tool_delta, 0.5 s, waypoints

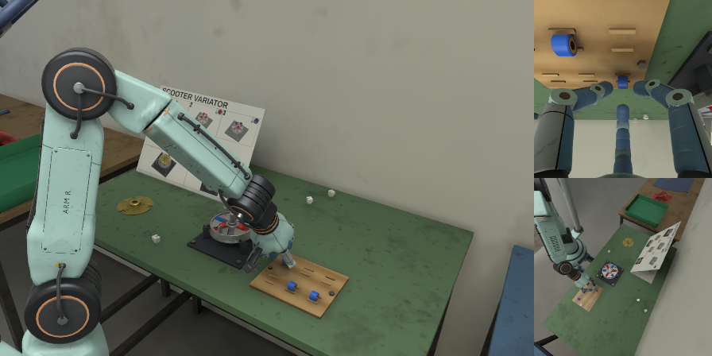R 51 631 820, 29 85 44, -50 -26 83, 30, tips 0 -23 146, 20 12 147, -20 11 146. Base. Camera 1523, 1 47 88, 100 -2 0

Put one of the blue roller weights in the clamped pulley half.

R500500528500500500500i500500500m500500500 B500500500
